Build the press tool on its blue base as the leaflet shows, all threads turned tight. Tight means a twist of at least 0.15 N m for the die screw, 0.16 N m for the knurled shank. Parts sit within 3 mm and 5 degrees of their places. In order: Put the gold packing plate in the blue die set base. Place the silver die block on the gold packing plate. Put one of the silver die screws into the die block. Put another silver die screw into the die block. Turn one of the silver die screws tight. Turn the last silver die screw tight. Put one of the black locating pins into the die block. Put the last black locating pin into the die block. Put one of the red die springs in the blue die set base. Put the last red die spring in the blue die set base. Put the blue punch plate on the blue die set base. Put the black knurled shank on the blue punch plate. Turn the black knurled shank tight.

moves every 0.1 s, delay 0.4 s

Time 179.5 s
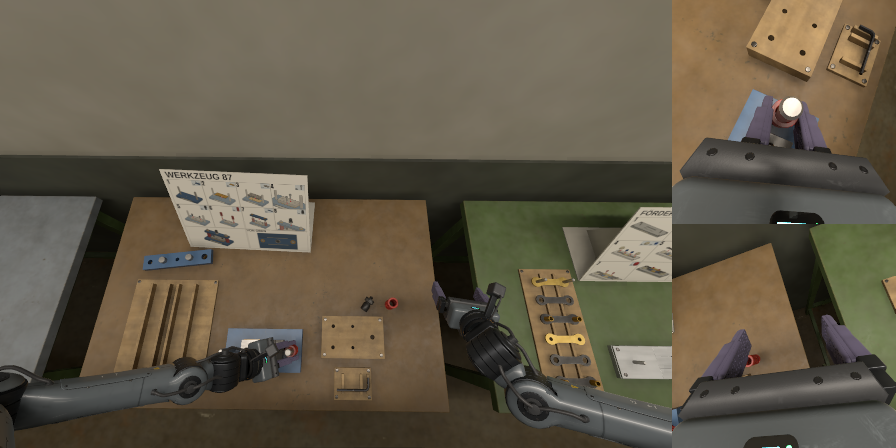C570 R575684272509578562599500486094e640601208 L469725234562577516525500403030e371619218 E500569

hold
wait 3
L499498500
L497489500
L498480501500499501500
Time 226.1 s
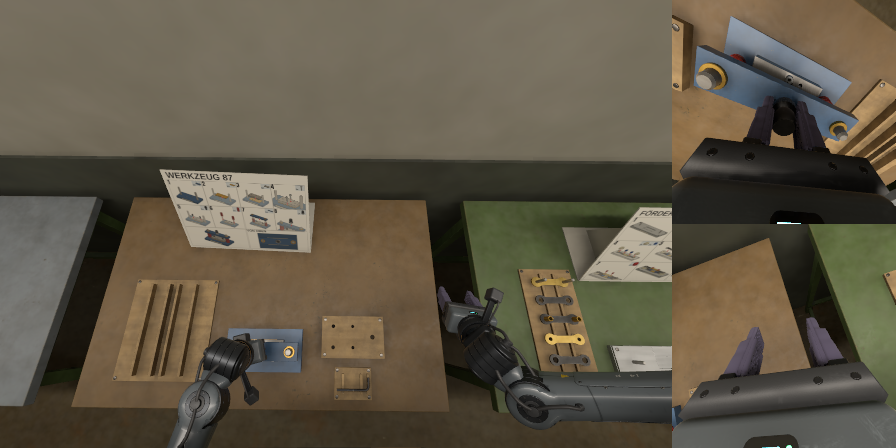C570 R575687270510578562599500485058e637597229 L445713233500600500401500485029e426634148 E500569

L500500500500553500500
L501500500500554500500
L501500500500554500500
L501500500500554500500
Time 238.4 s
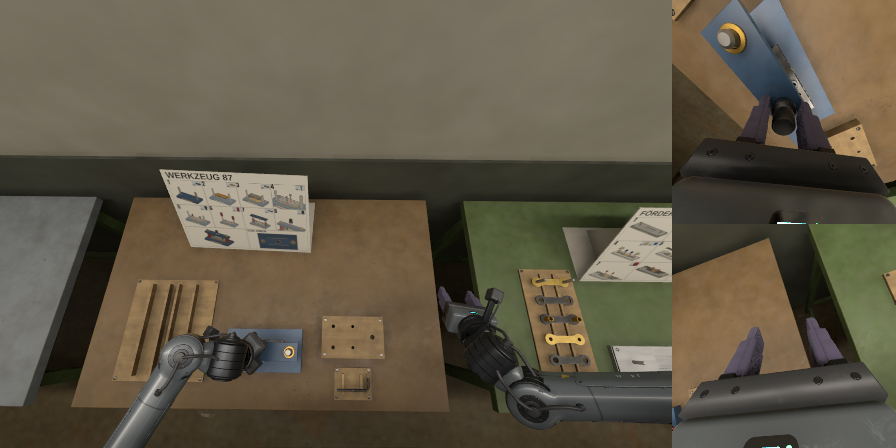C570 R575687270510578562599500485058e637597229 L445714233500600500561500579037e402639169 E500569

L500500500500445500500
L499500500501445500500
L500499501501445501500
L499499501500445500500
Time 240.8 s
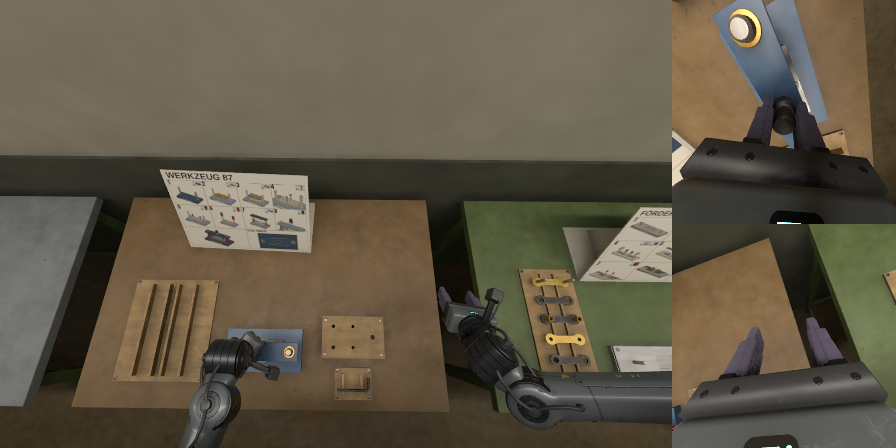C570 R575687270510578562599500485058e637597229 L445714233500600500437500422029e429635148 E500569

L500500500500556500500
L500500500500556500500
L500500500500555500500
L500500500500555500500e484506514
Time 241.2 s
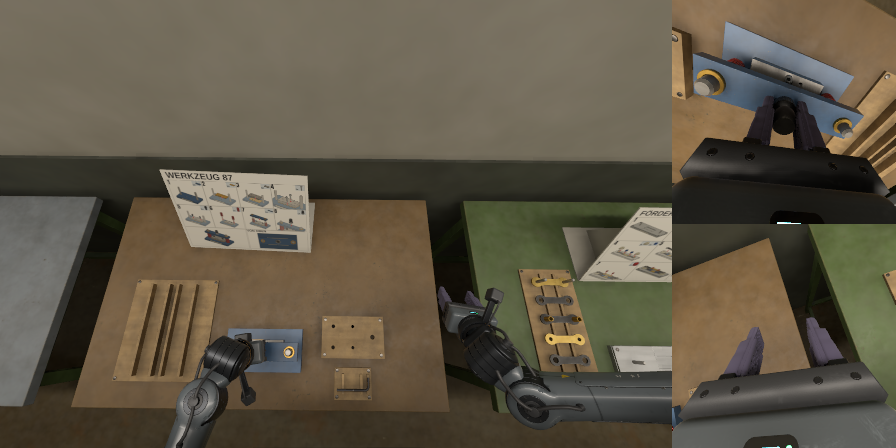C570 R575687270510578562599500485058e637597229 L445714233500600500400500494029e425635149 E500569

L500500500500556500500
L500500500500556500500
L500500500500556500500
L500500500500556500500
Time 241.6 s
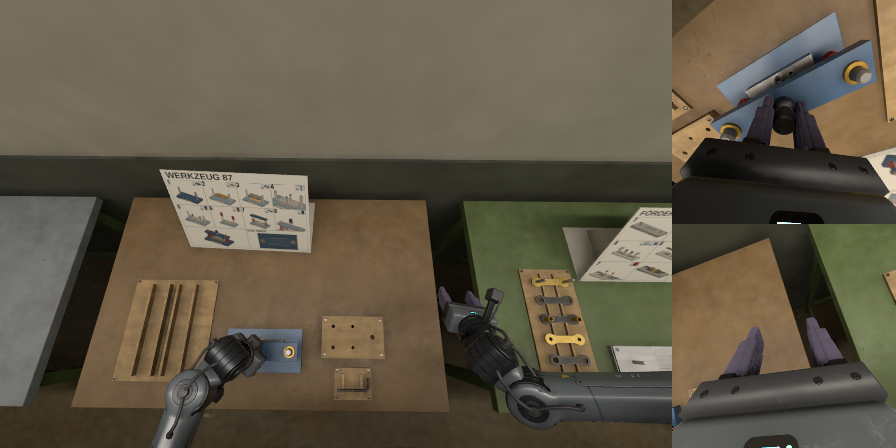C570 R575687270510578562599500485058e637597229 L445714233500600500430500571029e421637152 E500569

L500500501500555500500
L500500501500555500500
L500500501500556500500
L500500501500556500500e462491535
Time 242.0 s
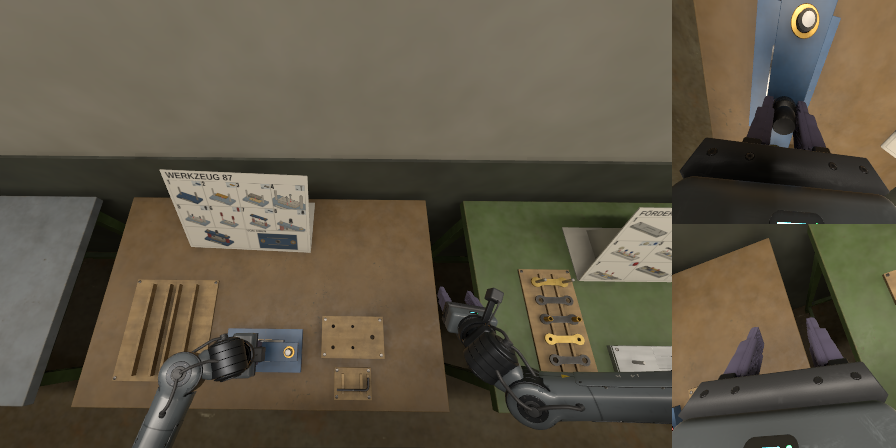C570 R575687270510578562599500485058e637597229 L445714233500600500509500600029e412639161 E500569

L500500501500555500500
L500500501500555500500e475490530
L500500501500555500500
L500500501500555500500
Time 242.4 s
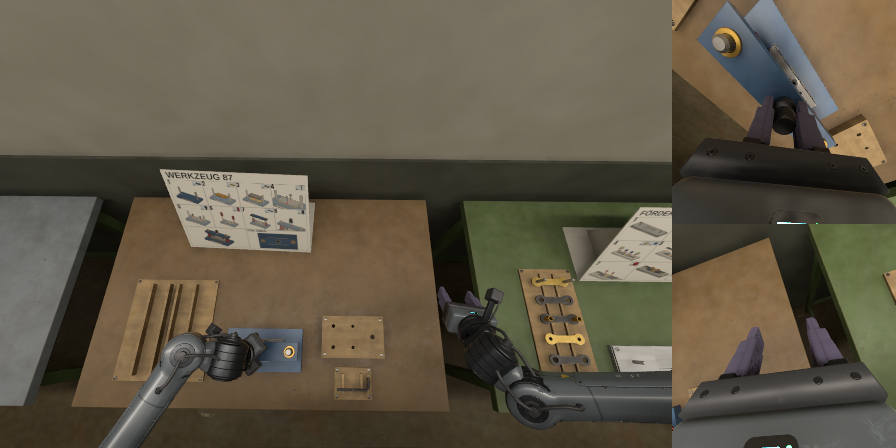C570 R575687269510578562599500485058e637597229 L445714233500600500582500558029e395638175 E500569

L501500501500556500500e486492523
L501500501500556500500
L501500501500556500500
L501500500500555500500
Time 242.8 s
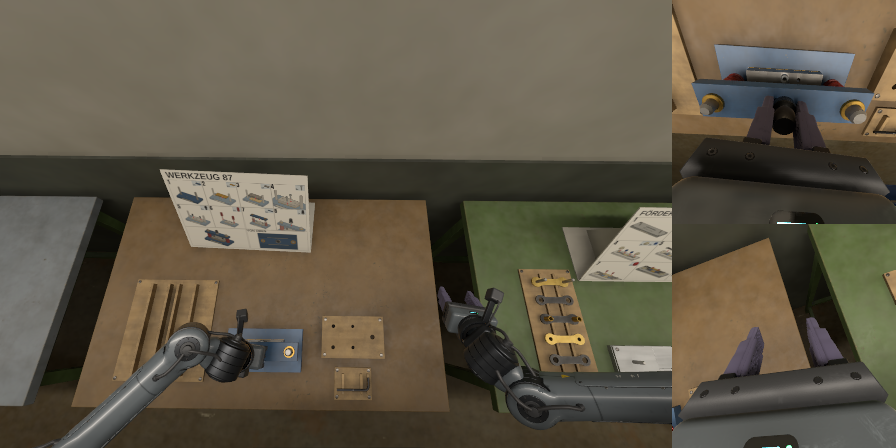C570 R575687269510578562599500485058e637597229 L445714233500600500597500476029e383633189 E500569

L501500500500554500500e494494516
L501500500500548500500
L501500500500538500500
L501500500500521500500
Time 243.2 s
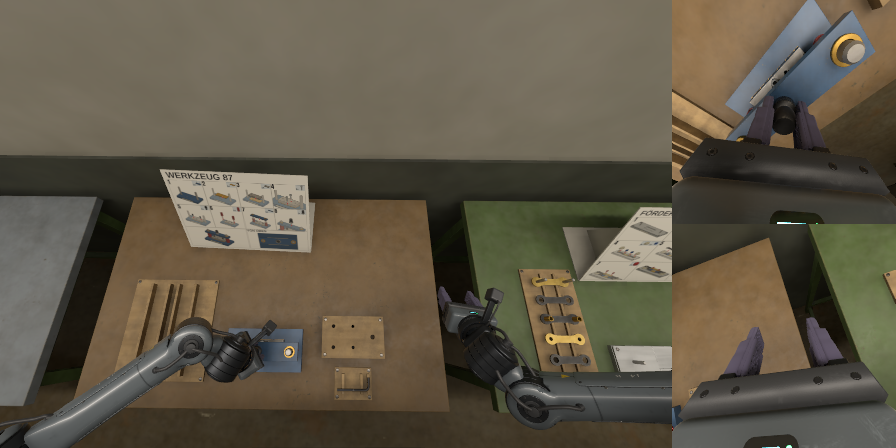C570 R575687270510578562599500485058e637597229 L445714233500600500545500411029e378629199 E500569

hold
L501500500500501500500
hold
L501500500500500500510
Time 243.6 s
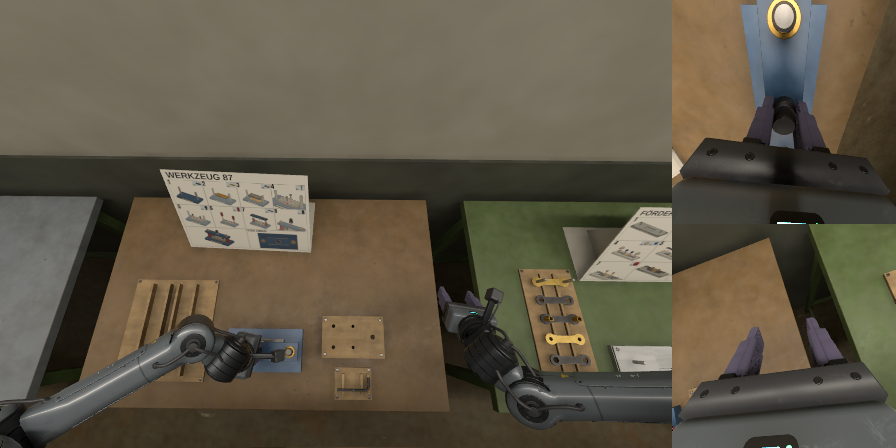C570 R575687270510578562599500485058e637597229 L445714233500600500475500403029e375626205 E500569

L501500500500500500508
hold
hold
L499500500500497500500
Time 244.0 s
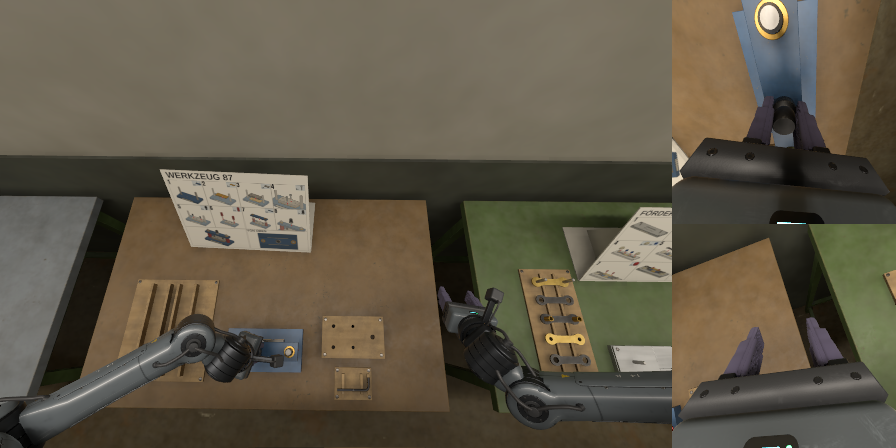C570 R575687270510578562599500485058e637597229 L445714233500600500469500405029e375626206 E500569

L499500500500484500500
L500500500500469500500
L501500500500456500500e506507484
L500500500500448500500
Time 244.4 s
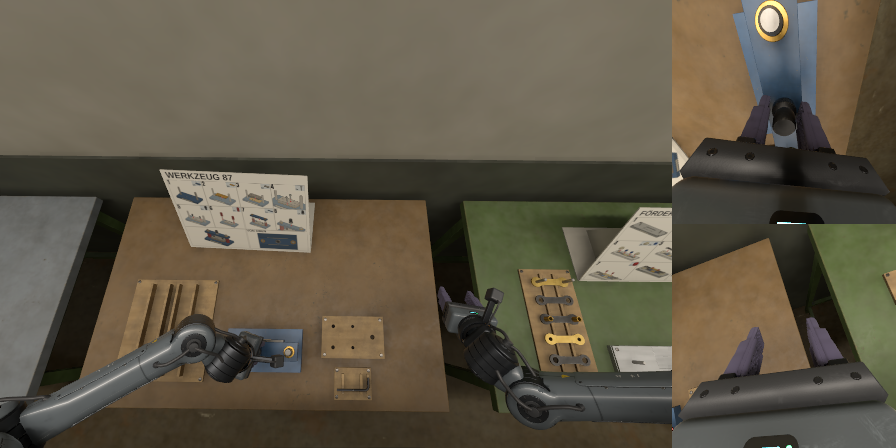C570 R575687270510578562599500485058e637597229 L445714233500600500470500405037e375626206 E500569

L500501499500445500500
L499500500500444500500
L500500500500444500500e512510478
L500500500500444500500
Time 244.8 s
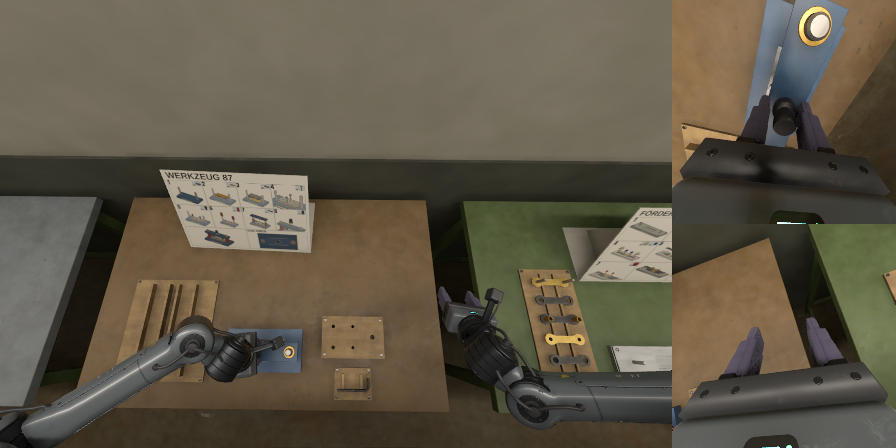C570 R575687270510578562599500485058e637597229 L445714233500600500522500403037e376628202 E500569

L501500500500444500500e517510475
L500500501500444501500
L500500500500445500500e524510471
L500500500500444500500
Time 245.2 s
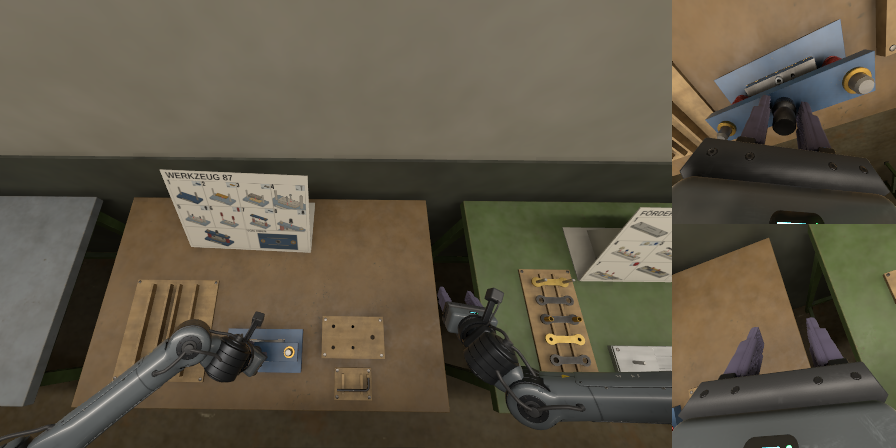C570 R575687270510578562599500485058e637597229 L445714233500600500588500453037e380631193 E500569

L500500499500444500500
L500500500500444500500e536508467
L500500500500444501500
L501500500500445501500
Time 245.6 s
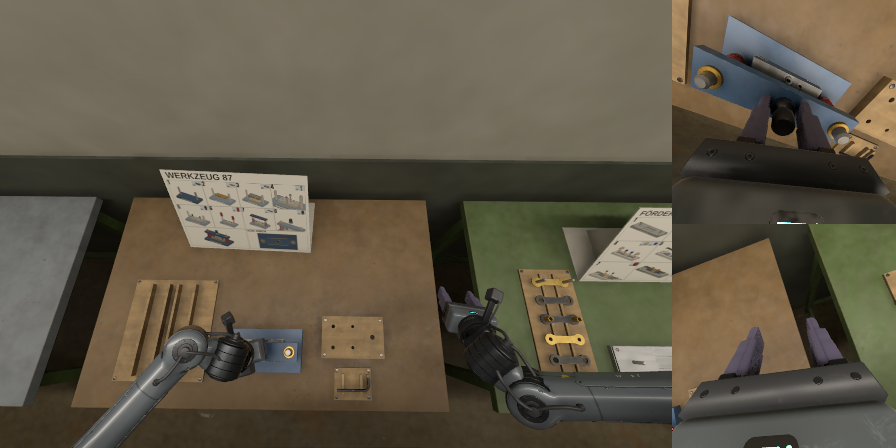C570 R575687270510578562599500485058e637597229 L445714233501600500593500536037e389636181 E500569

L500499501500445500500
L499499501500445500500
L500500501500445500500
L500500501501445501500
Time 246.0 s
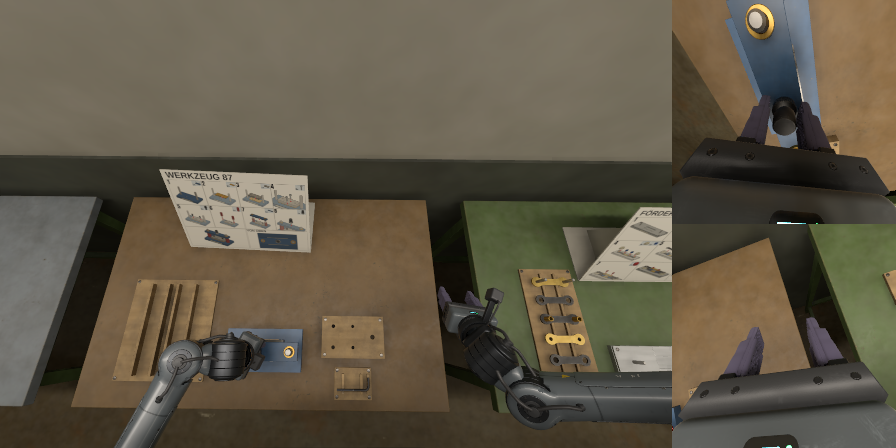C570 R575687269510578562599500485058e637597229 L445714233500600500532500595037e404639167 E500569

L500499500500445501500
L499499500500445500500
L501500501501445500500
L499500501501445500500
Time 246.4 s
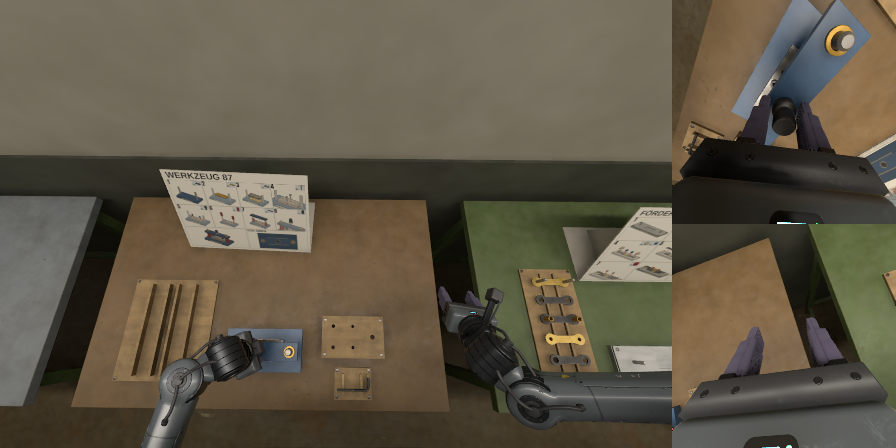C570 R575687270510578562599500485058e637597229 L445715233500600500449501586037e419638156 E500569

L499500500500444500500
L501500500500444500500
L500499501500445501500
L499500500500446501500
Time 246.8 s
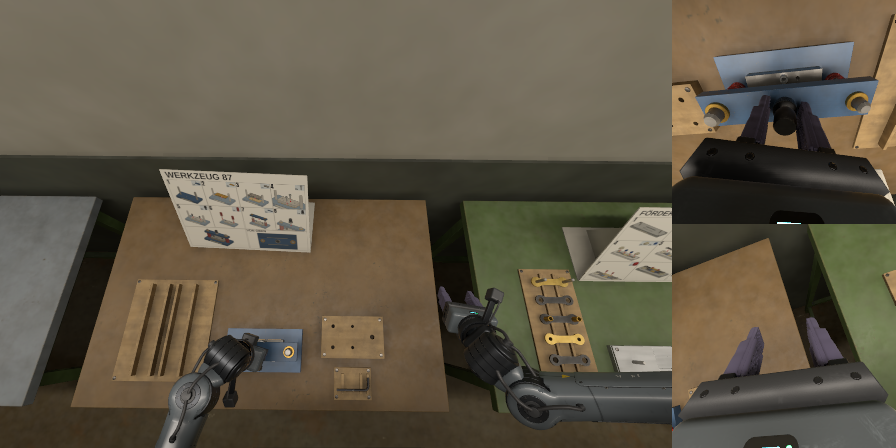C570 R575687270510578562599500485058e637597229 L445714233500600500402500518037e423636150 E500569

L499500500500453500500
L500500500500463500463
L500500500500479500500
hold
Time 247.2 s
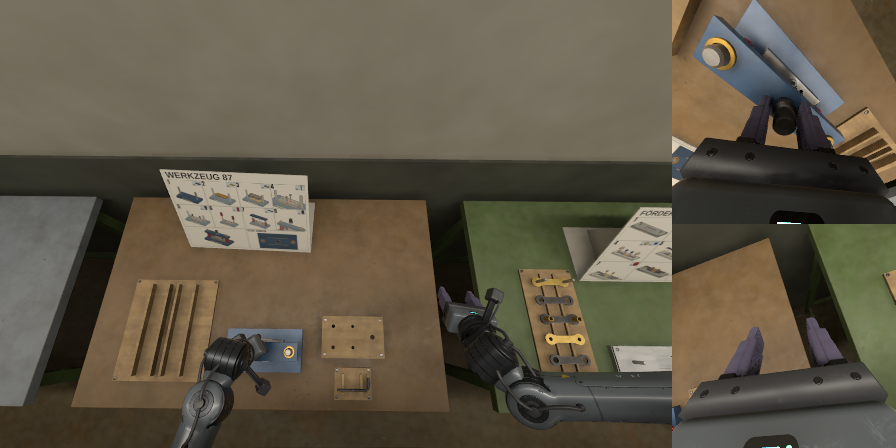C570 R575687270510578562599500485058e637597229 L445714233500600500422500437037e427635148 E500569

hold
hold
hold
L500500500501503500500
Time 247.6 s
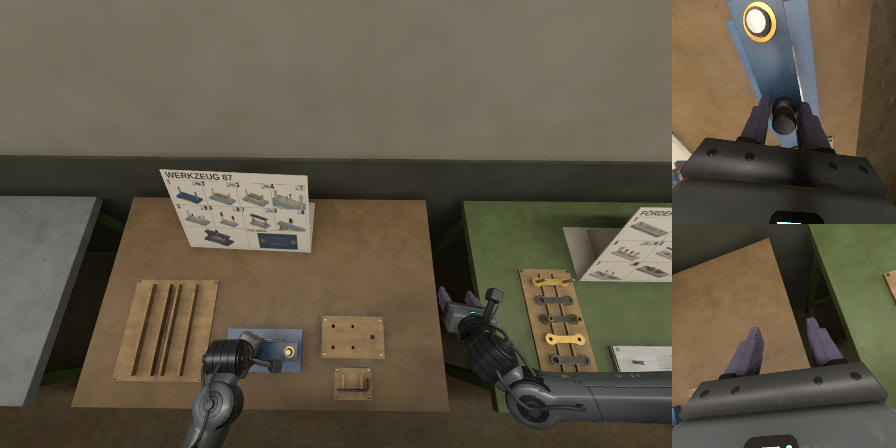C570 R575687270510578562599500485058e637597229 L445714233500600500458500409034e430635148 E500569

L500500500501515500500
L500500500500530500500
L500500500500543500500
L500500500501551500500
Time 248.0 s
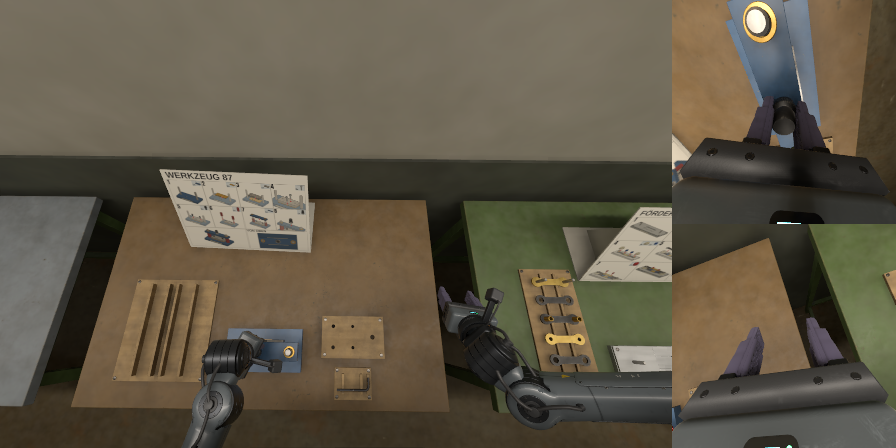C570 R575687270510578562599500485058e637597229 L445714233500600500457500409029e430635148 E500569

L500500500501554500500
L500500500500555500500
L500500500500555500500
L500500500501555500500
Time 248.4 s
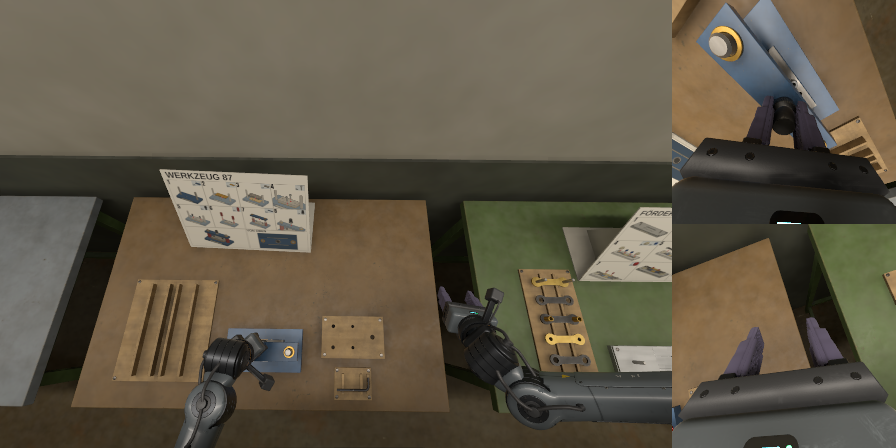C570 R575687270510578562599500485058e637597229 L445714233500600500418500442029e428635148 E500569

L500500500501555500500
L500500500500554500500
L500500500500554500500e487506514
L500500500500555500500
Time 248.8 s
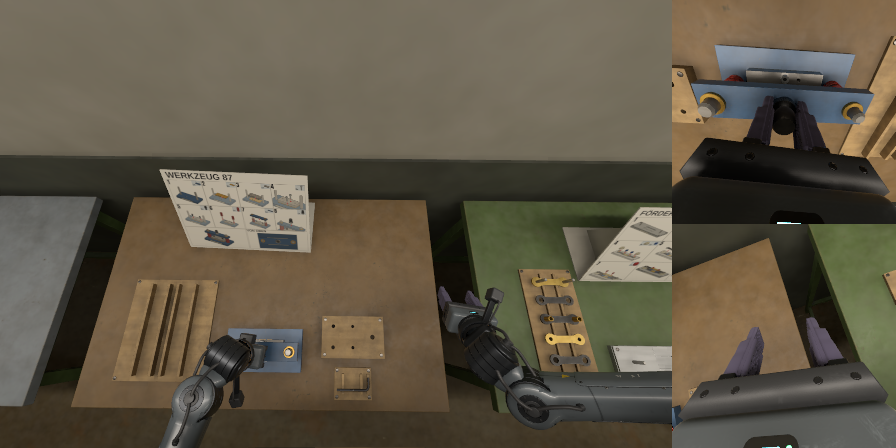C570 R575687270510578562599500485058e637597228 L445714233500600500403500524029e424635150 E500569

L500500500500555500500
L500500500500555500500
L500500500500555500500
L500500501500554500500
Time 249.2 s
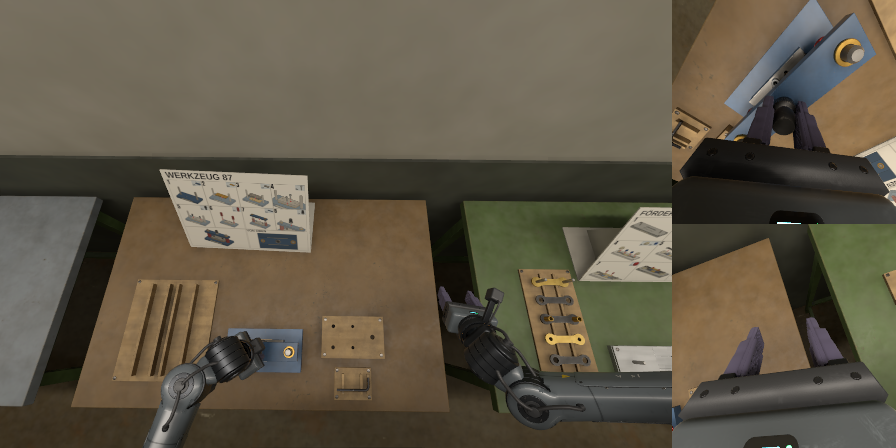C570 R575687270510578562599500485058e637597229 L445714233500600500453500588029e419637154 E500569

L500500501500554500500
L500500500500555500500
L500500500500555500500
L500500500500554500500
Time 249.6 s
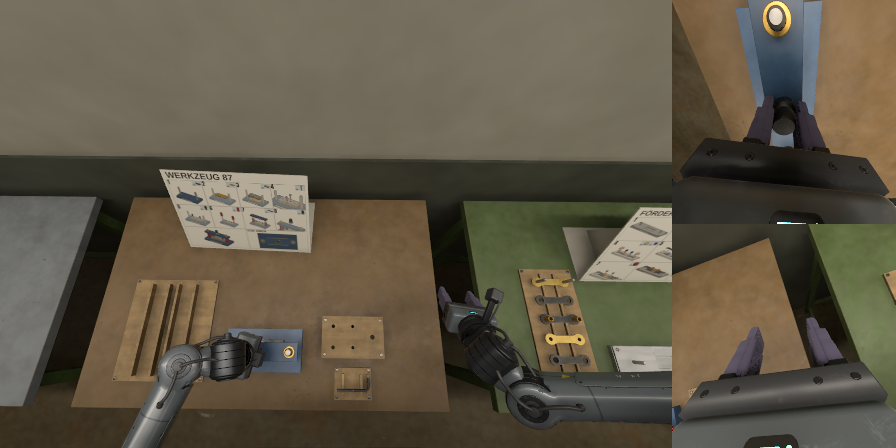C570 R575687270510578562599500485058e637597228 L445715233500600500536500593029e408639164 E500569

L500500500500554500500e476490529
L500500500500555500500
L500500500500555500500
L501500500500554500500e487491523
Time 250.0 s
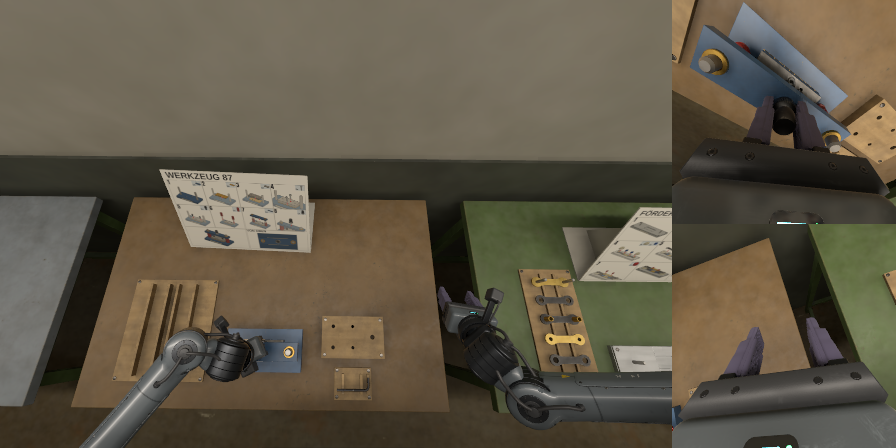C570 R575687270510578562599500485058e637597229 L445715233500600500594500535029e391636179 E500569

L501500500500554500500
L500500500500554500500
L500500500500548500500e493494516
L500500500500541500500
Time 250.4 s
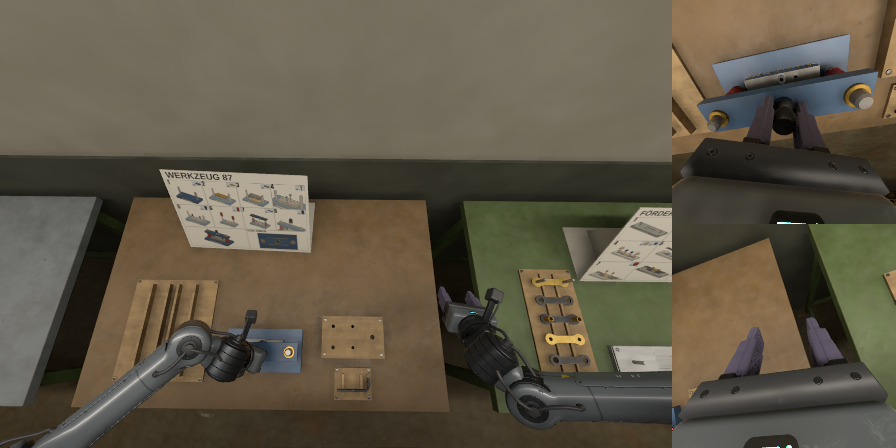C570 R575687270510578562599500485058e637597229 L445715233500600500588500453029e381632192 E500569

L500500500500534500500
L500500500500529500500
L501500500500525500500
L501500500500523500500
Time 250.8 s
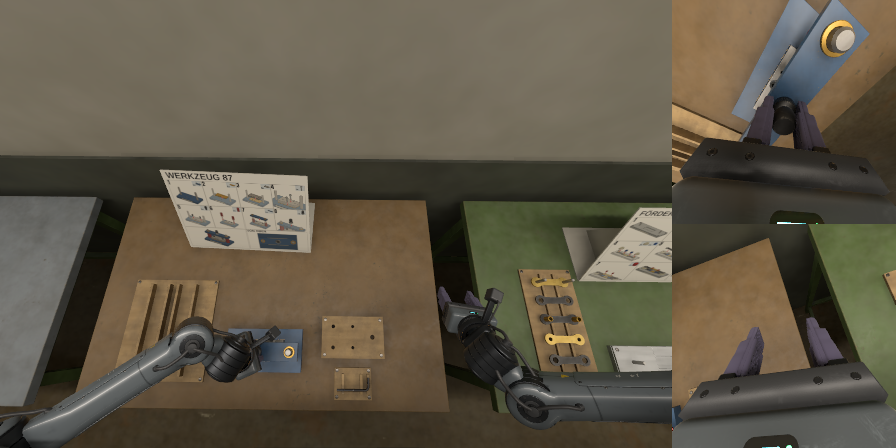C570 R575687270510578562599500485058e637597229 L445715233500600500532500405029e377628200 E500569

L501500500500519500500
L500500500500515500500
L500500500500512499500
L500500500500510499500
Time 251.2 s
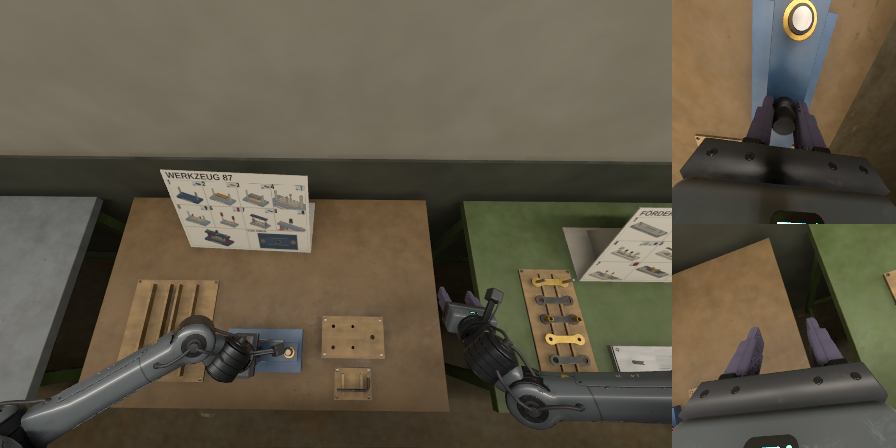C570 R575687270510578562599500485058e637597229 L445715233500600500492500400029e376627205 E500569

hold
hold
L500500500500502501515
hold
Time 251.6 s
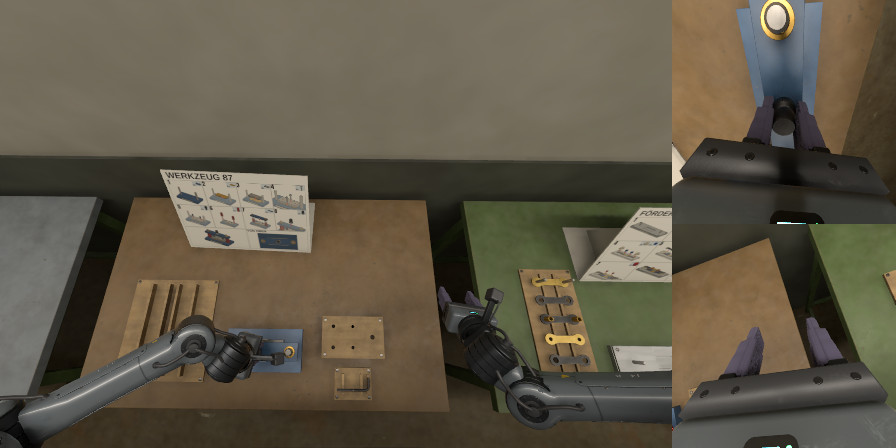C570 R575687270510578562599500485058e637597229 L445715233500600500474500404029e375626207 E500569

L500500500500502500500
hold
L501499500500500500500
L501493500500492500500
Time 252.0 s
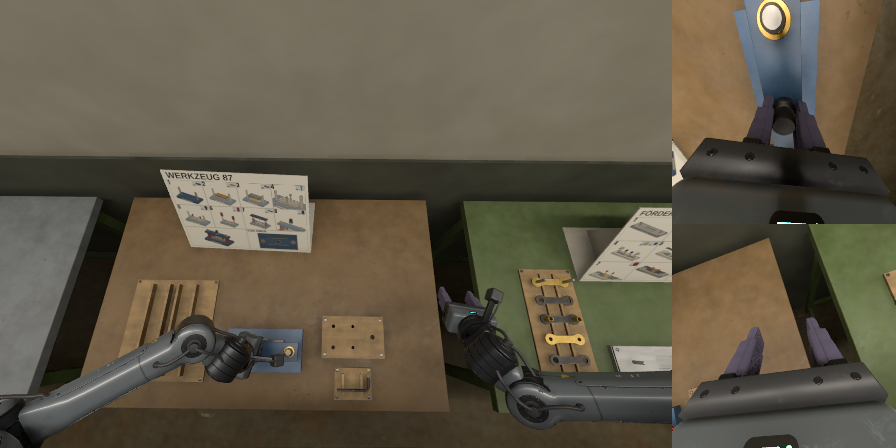C570 R575687270510578562599500485058e637597229 L445715233500600500471500404029e375626207 E500569

L500486500500483500500e502504496
L500479500500473500500e504505496
L500474501500467500504e504504502
L496468508504470500500e497494515
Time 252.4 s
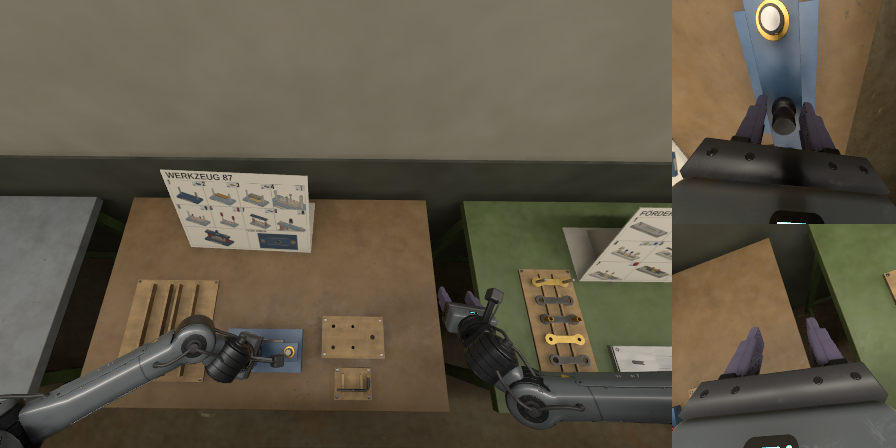C570 R575687270510578562599500485058e637597229 L445714233500600500472500404044e375626207 E500569

L492465516508477500514e487480531
L489474521511484500500e481472525
L488487523512488499500e481474499
L489493523513490499500e481477478
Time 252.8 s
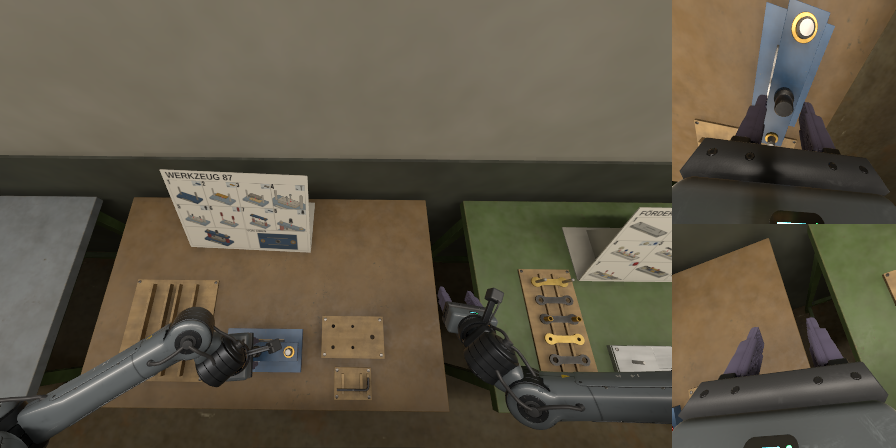C570 R575687270510578562599500485058e637597229 L445704234500600501513501401044e376627206 E500569

L489494523513492499508e481473473
L490494522511493499500
L492495519510494499500
L492495518510495499500
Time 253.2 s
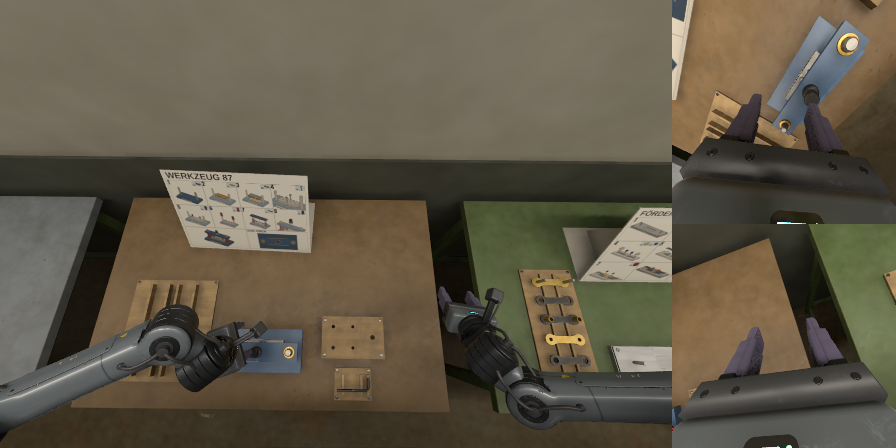C570 R575687269510578562599500485058e637597228 L440694243499598518536517408058e368617213 E500569

L491494518510495499500
L490494518510495499504
L491496515508496499500
L494497512507497499500e499499502
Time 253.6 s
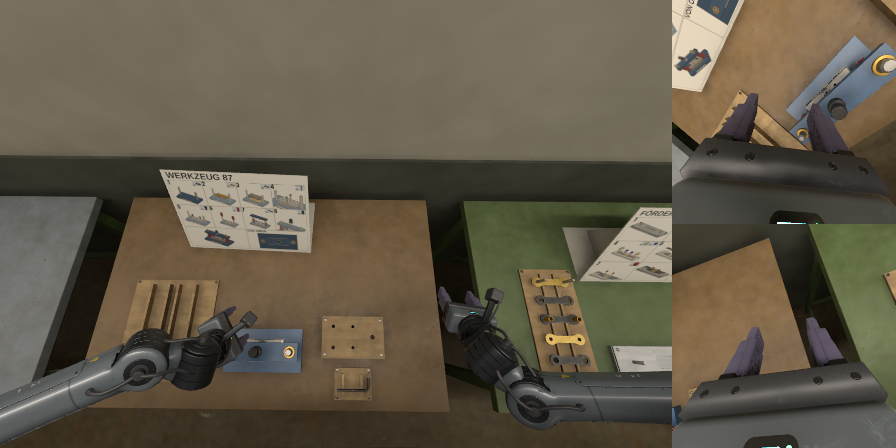C570 R575687270510578562599500485058e637597228 L436692252497594534546531417066e362606205 E500569

L495497512507497499500e499497514
L494497509505497499500e499494516
Le499495508
hold
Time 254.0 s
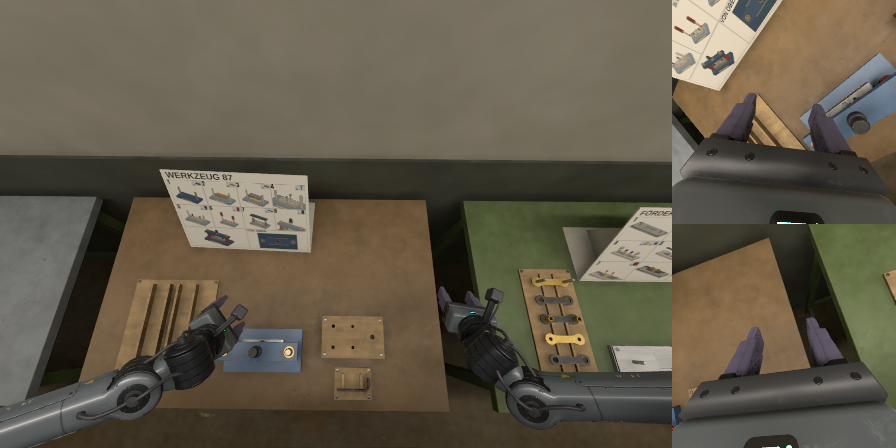C570 R575687269510578562599500485058e637597229 L432690258496589545552540425070e359601204 E500569

hold
hold
hold
hold
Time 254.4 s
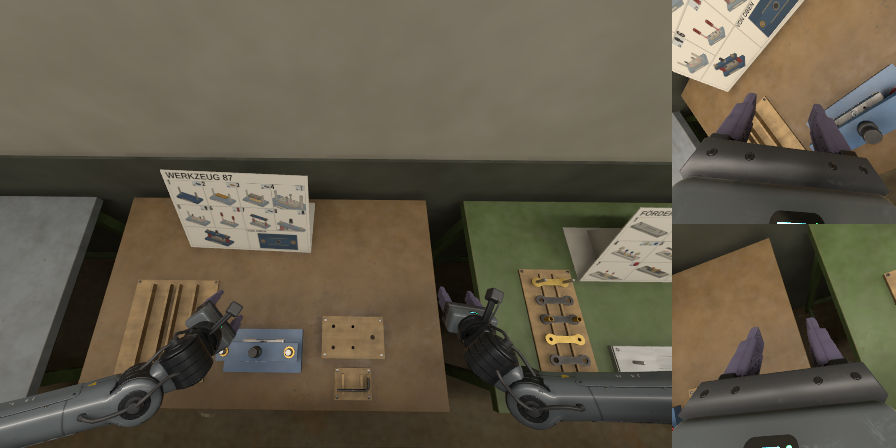C570 R575687270510578562599500485058e637597229 L431689261496587550555544429070e359599209 E500569

hold
hold
hold
hold
